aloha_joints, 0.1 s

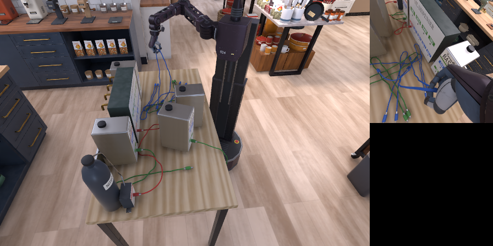R joints 74 133 -81 118 104 -67 18, 172 -473 1175, -25 36 -90, 80 -44 -40, 0, tips 14 30 90, 17 38 90, 5 38 53, -9 36 47, -18 35 42. Torso joints 835. Base. Camera 1309 255 1830, -64 -30 -71, -42 91 0
[1.299, 2.317, -1.413, 2.055, 1.813, -1.177, 0.322, 0.00, 0.014, 0.030, 0.090, 0.017, 0.038, 0.090, 0.005, 0.038, 0.053, -0.009, 0.036, 0.047, -0.018, 0.035, 0.042, 0.835, 0.000, 0.000, 0.000]

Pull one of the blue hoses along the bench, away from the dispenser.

[1.244, 2.365, -1.443, 1.985, 1.857, -1.174, 0.154, 0.00, 0.015, 0.034, 0.088, 0.018, 0.034, 0.087, 0.005, 0.038, 0.053, -0.009, 0.037, 0.047, -0.018, 0.035, 0.043, 0.835, 0.000, 0.000, 0.000]
